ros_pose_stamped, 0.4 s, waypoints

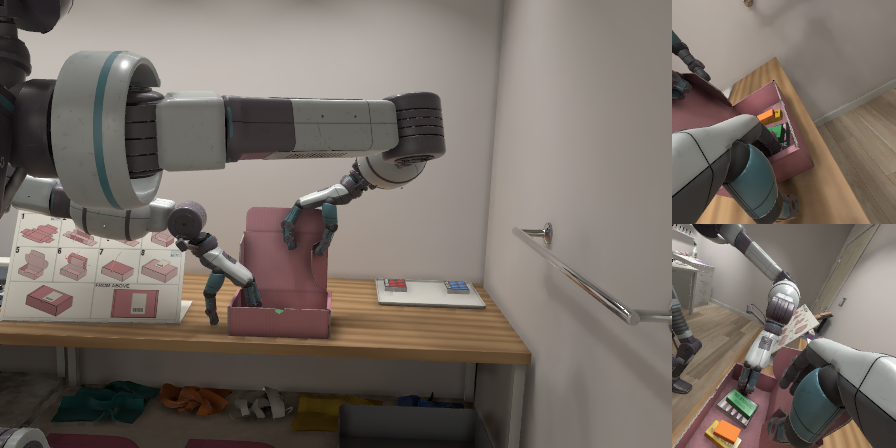R 642 -449 990, -13 20 -97, 11 98 18, 48, tips 23 24 153, 29 92 155, 6 92 155. L 561 -276 825, -1 8 -100, -11 99 8, 47, tips 21 -24 153, 30 -91 154, 6 -92 155. Base. Camera -953 -530 1329, 98 1 -17, 1 -100 3
right_pose: {position: {x: 0.6422, y: -0.4486, z: 0.9904}, orientation: {x: -0.051, y: -0.992, z: -0.095, w: 0.070}}
right_gripper: {position: 0.0478}
right_thumb: {thumb_x: 0.0235, thumb_y: 0.0237, thumb_z: 0.1531}
right_index: {index_x: 0.0294, index_y: 0.0921, index_z: 0.1550}
right_middle: {middle_x: 0.0058, middle_y: 0.0917, middle_z: 0.1546}
left_pose: {position: {x: 0.5607, y: -0.2762, z: 0.8255}, orientation: {x: 0.058, y: -0.998, z: -0.038, w: 0.002}}
left_gripper: {position: 0.0472}
left_thumb: {thumb_x: 0.0210, thumb_y: -0.0239, thumb_z: 0.1531}
left_index: {index_x: 0.0297, index_y: -0.0906, index_z: 0.1544}
left_middle: {middle_x: 0.0060, middle_y: -0.0923, middle_z: 0.1547}
base: {forward: 0.0000, left: 0.0000, turn_left: 0.000}

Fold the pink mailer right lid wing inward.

right_pose: {position: {x: 0.6590, y: -0.4320, z: 0.9818}, orientation: {x: 0.102, y: -0.988, z: -0.105, w: 0.040}}
right_gripper: {position: 0.0449}
right_thumb: {thumb_x: 0.0236, thumb_y: 0.0275, thumb_z: 0.1528}
right_index: {index_x: 0.0294, index_y: 0.0919, index_z: 0.1549}
right_middle: {middle_x: 0.0057, middle_y: 0.0919, middle_z: 0.1547}
left_pose: {position: {x: 0.5606, y: -0.2750, z: 0.8141}, orientation: {x: 0.058, y: -0.997, z: -0.052, w: 0.002}}
left_gripper: {position: 0.0541}
left_thumb: {thumb_x: 0.0207, thumb_y: -0.0241, thumb_z: 0.1530}
left_index: {index_x: 0.0300, index_y: -0.1058, index_z: 0.1563}
left_middle: {middle_x: 0.0060, middle_y: -0.0914, middle_z: 0.1548}
